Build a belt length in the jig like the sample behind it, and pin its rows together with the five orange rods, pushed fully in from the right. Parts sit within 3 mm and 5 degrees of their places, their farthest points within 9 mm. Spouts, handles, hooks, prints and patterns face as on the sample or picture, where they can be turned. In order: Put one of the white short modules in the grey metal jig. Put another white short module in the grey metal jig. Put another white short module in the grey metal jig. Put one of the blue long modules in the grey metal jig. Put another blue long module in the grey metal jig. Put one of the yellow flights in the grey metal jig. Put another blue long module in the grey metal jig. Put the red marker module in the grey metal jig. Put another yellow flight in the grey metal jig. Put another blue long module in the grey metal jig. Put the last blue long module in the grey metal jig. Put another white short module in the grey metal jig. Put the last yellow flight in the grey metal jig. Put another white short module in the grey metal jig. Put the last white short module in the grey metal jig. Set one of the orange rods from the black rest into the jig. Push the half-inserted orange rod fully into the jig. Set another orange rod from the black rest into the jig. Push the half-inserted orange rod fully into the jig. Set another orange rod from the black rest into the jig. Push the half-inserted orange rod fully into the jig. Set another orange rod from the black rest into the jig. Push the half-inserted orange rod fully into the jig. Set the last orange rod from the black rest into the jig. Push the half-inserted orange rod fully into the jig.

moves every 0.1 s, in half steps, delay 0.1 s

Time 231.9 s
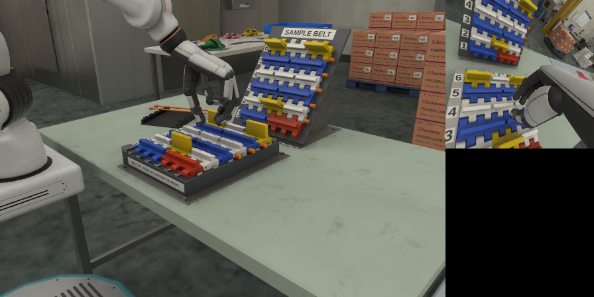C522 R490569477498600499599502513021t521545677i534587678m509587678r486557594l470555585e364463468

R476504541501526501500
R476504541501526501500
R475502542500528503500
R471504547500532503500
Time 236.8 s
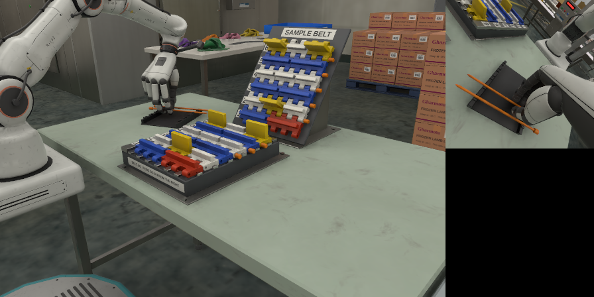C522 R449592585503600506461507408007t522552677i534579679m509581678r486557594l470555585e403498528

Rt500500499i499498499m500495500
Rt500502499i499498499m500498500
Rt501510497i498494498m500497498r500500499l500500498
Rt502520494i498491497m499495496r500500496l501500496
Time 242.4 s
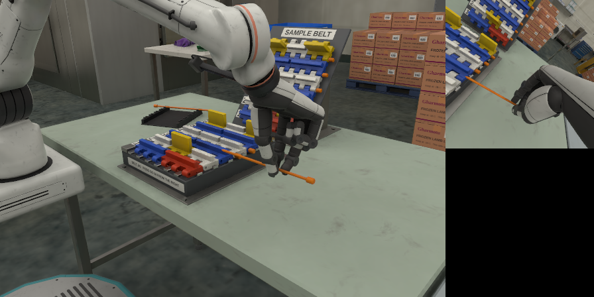C522 R525580419499600501573500569000t521555676i534575678m508577677r485561579l469559573e418486440

R497520500
R497506500
hold
R499498501
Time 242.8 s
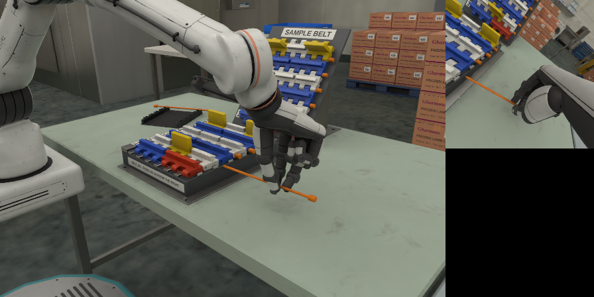C522 R526586418499600500572500569000t521555676i534575678m508577677r485561579l469559573e420488438

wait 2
R497498503
R497498506
hold
R499498501
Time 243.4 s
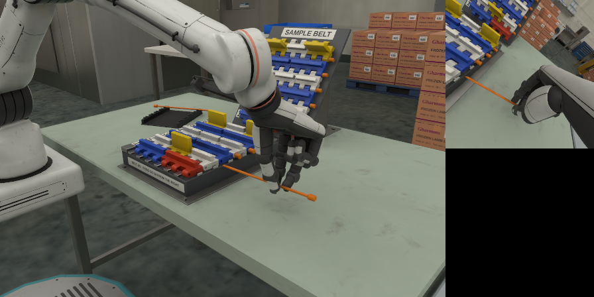C522 R526586419499600500572500569000t521555676i534575678m508577677r485561579l469559573e420488439

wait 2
R496496502500502500500
R495494506500504500500t502521492m500490495
R493494507500506500500
R492494509
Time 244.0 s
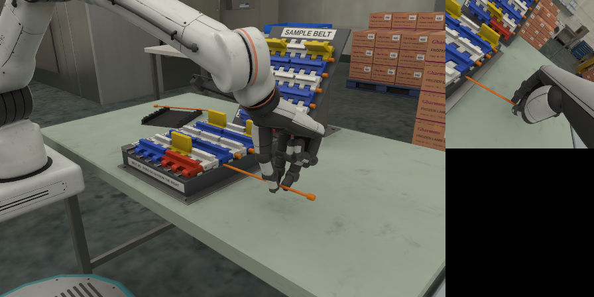C522 R525586419499600500574500568000t521555676i534575678m509577677r485561579l469559573e419486440

R489496509500502500500
R491498510
R491498510
R492498509
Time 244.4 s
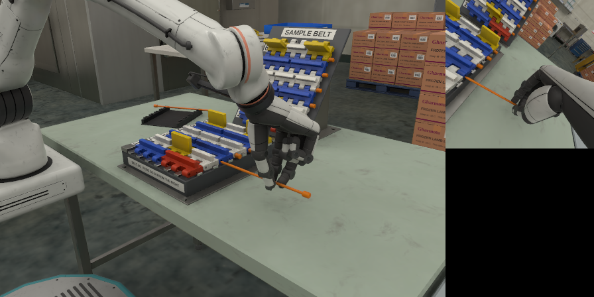C522 R523585421499600500575500566000t521555676i534575678m509577677r485561579l469559573e417484441

R491498510
R499498501
hold
hold
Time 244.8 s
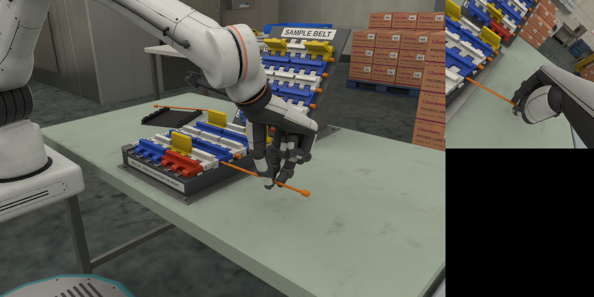C522 R523585421500600500575500566000t520555676i534575678m509577677r485561579l469559573e417484441

hold
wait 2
R503498497
R508498491t504522492
hold
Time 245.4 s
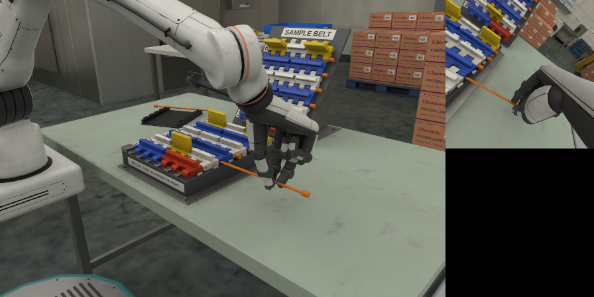C522 R524585421499600500575500566000t521555676i534575678m509577677r485561579l469559573e417485441

R501500499
hold
hold
hold
R499498501500502500500
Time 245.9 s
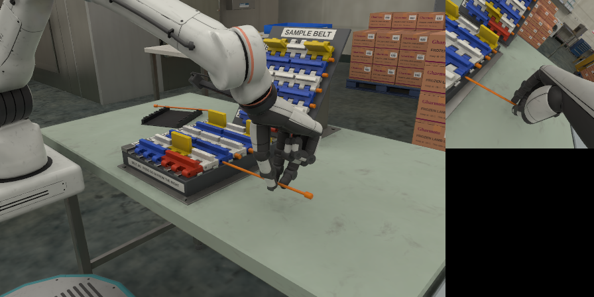C522 R525585420499600501575500566000t521555676i534575678m509577677r485561579l469559573e418486440

R497498503499502499500
R495498506
R492498509
R491500510
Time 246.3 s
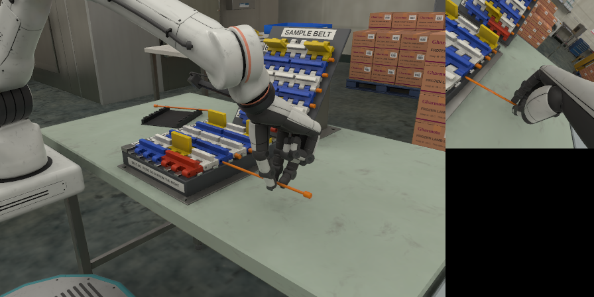C522 R524585421500600500575500566000t521555676i534575678m509577677r485561579l469559573e417485441

R491498510
R490496507
R493498505
hold
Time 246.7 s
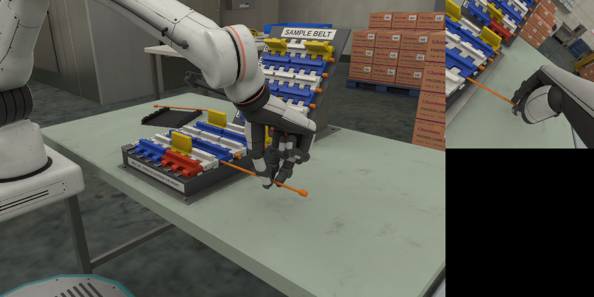C522 R523585422500600500575500566000t521555676i534575678m509577677r485561579l469559573e416483442

hold
R489498512
R478498524
R466498534
R459498541
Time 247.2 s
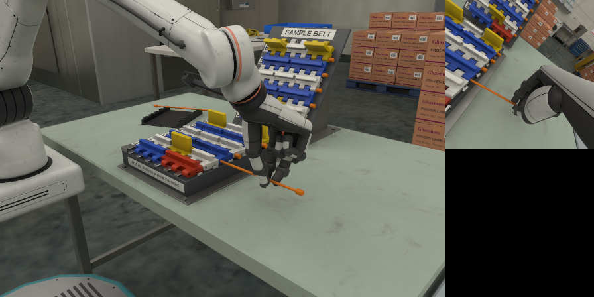C522 R520585425500600500575500566000t521555676i534575678m509577677r485561579l469559573e413480444

R454498547
R451498550
R453498549
R457498547
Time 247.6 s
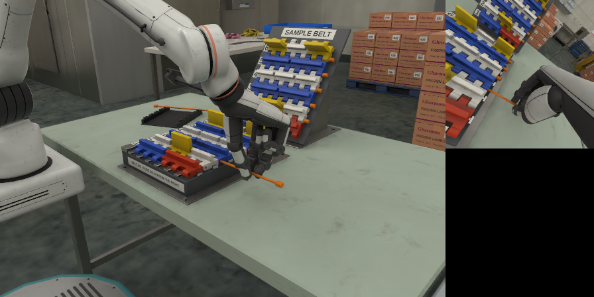C522 R510585435500600500575500566000t521555676i534575678m509577677r485561579l469559573e404474450

R463500537
R471500528
R484498518
hold
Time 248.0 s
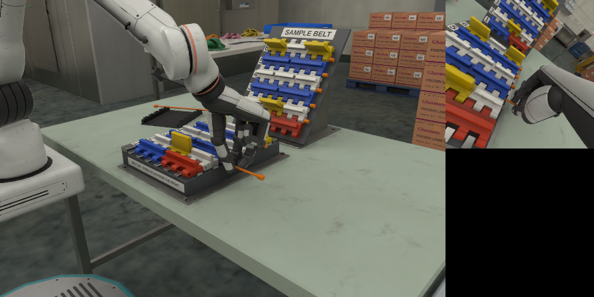C522 R503585443500600500575500566000t521555676i534575678m509577677r485561579l469559573e399471454

hold
R499500499501500501500
hold
hold
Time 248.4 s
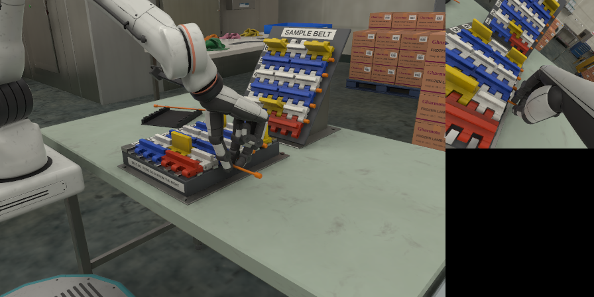C522 R503585443499600500575500566000t521555676i534575678m509577677r485561579l469559573e399471453

R499498501
hold
Rt502511497i499495498m499495498
R500498500t501500500i500500501m500499500
R501498499t500499500i500501500m500501500
R503498497t500499500i500501500m500502500
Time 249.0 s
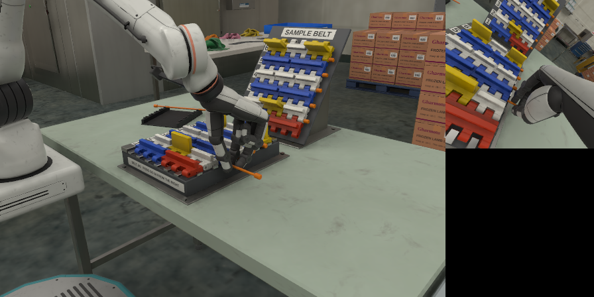C522 R503585443499600500575500566003t522553677i534576679m509578678r485561579l469559573e400471453

R512498487t500499500i500503500m500502500
R530498468t500498499i500503499m500503499
R547500448499498499500t500492500i500511500m500508500r500498505l501498503
R561500437499496499500t500493500i500509500l501497505
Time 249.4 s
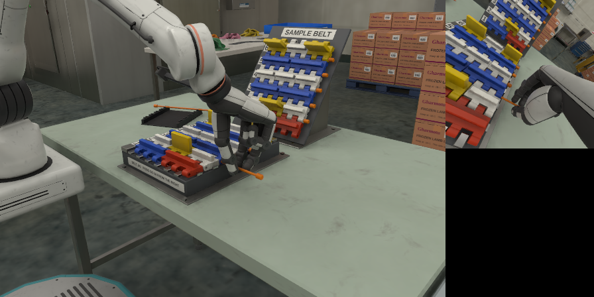C522 R510585436499600500575500566010t521550676i534581678m509582677r485560580l469559573e406475449

R562498432499496499500r501496506l501497508
R556498430499496499500t500499500m500502500r500499507
R532498442l500500504
R497496456r500500506l501500502
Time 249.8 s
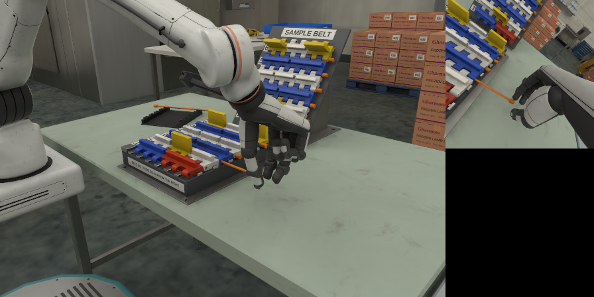C522 R521585422499600500573501569021t521545677i534587679m509587678r486557588l469556581e415482443

R472494483r500500503l501500502
R469494507499500499500r500500503l501500502
R469498528r500500502l500500502
R462498541
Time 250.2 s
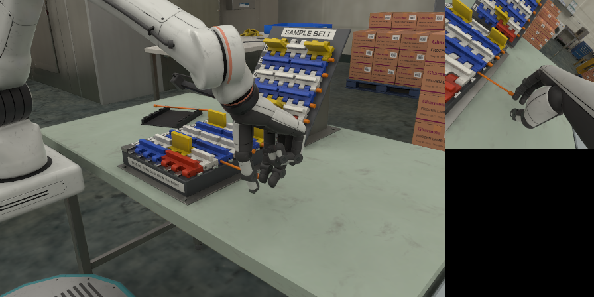C522 R517585420500600499573500569021t521545677i534587678m509587678r486557593l470556583e414482441

R455498549
R454500550i500501499
R454500547
R455500546
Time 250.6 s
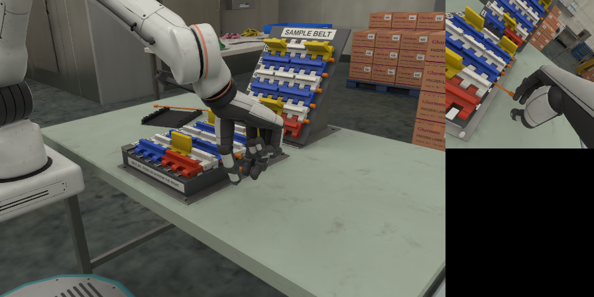C522 R508585429500600499573501568021t521545677i533587678m509587678r486557594l469556584e406476447

R462498541501498501500
R473498529i500501501
R481498521
R489500512
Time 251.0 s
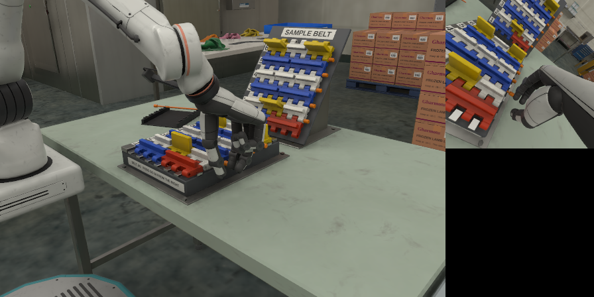C522 R500585437500600499573500569021t521545677i533587678m509587678r486557594l469556584e399471452

R495500506
Ri501501500
R497498503
hold
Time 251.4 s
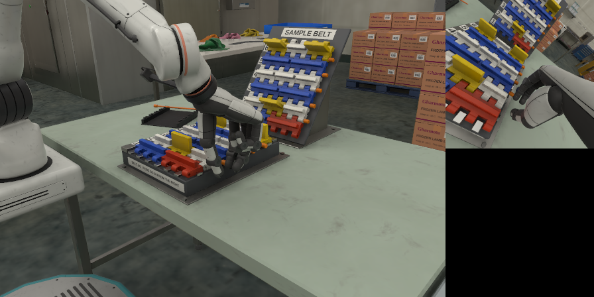C522 R500585438500600500573500569021t521545677i533587678m509587678r486557594l469556584e398471452

Ri501502501
hold
hold
R504494496
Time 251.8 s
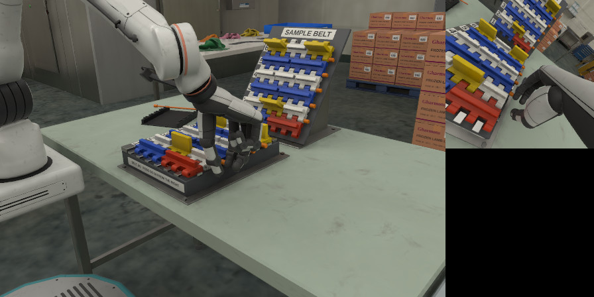C522 R500585438500600500573501569022t521545677i534588678m509587678r486557594l469556584e398471452

R507486493
R503462500i499499500
R493438513500504500500
R481430542497512500500
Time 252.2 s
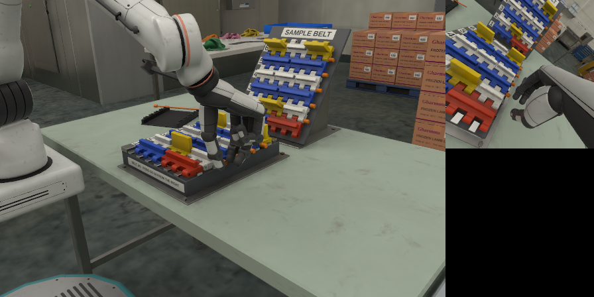C522 R500577438500600500573500568022t521545677i534588679m509587678r486557594l469556584e396469454

R470438565499522501500
R465458574499530501500
R468478571499534501500
R470492568499536501500
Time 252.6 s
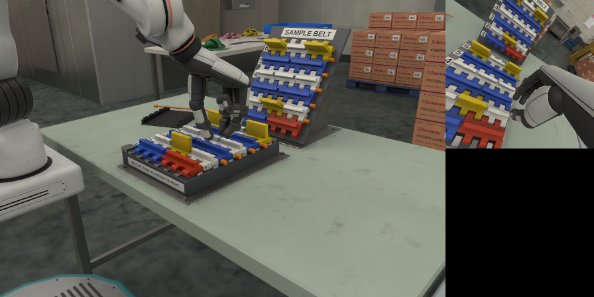C522 R494568451499600499584502554021t521545677i533588679m509587678r486557594l469556584e383465462

R472498563500536503500
R471500561500534503500
R474502558499534504500
R475504553500532503500
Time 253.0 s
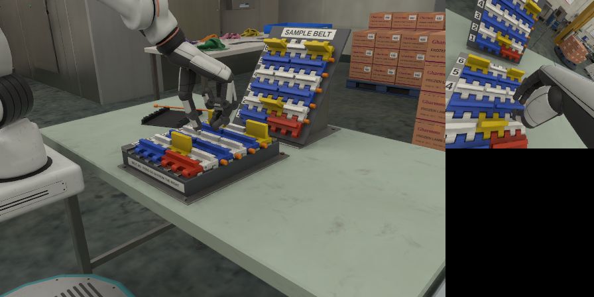C522 R488568465496600499596504529021t521545677i533588679m509587678r486557594l469556584e368463468

R477504552499530501500
R477502549499528501500
R478502548501526501500
R479504546501526501500
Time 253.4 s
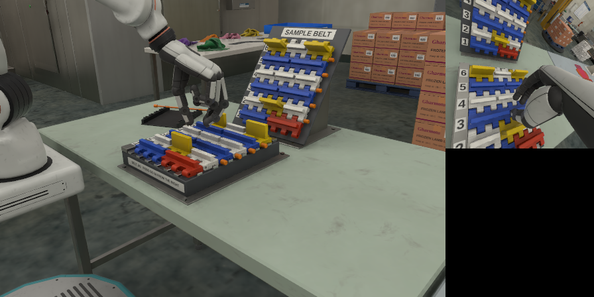C522 R483569476495600499600505507021t521545677i533588679m509587678r486557594l469556584e359464468

R479504549500528503500
R478504553500532503500
R477504555502534504500
R475504556502534504500
